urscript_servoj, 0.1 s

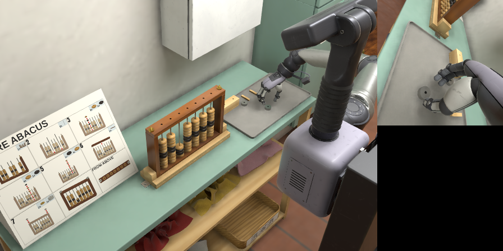R joints 100 82 62 83 -49 -58 -76, 451 -375 46, 0 0 -100, 51 86 0, 35, tips 13 16 104, 20 63 105, 5 63 105, -8 34 55. Torso joints 720. Base. Camera -277 762 1086, 54 -52 -66, -70 -71 0
servoj([1.7419, 1.4395, 1.0903, 1.4496, -0.8528, -1.0139, -1.3311])
rq_move(145)
set_thumb([0.013, 0.016, 0.104])
set_index([0.020, 0.063, 0.105])
set_middle([0.005, 0.063, 0.105])
set_ring([-0.008, 0.034, 0.055])
set_torso([0.720])
set_base([0.000, 0.000, 0.0000])

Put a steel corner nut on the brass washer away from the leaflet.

servoj([1.7316, 1.4355, 1.0847, 1.4447, -0.8432, -1.0026, -1.3438])
set_thumb([0.013, 0.015, 0.104])
set_ring([-0.009, 0.034, 0.055])
set_base([0.000, 0.000, 0.0001])
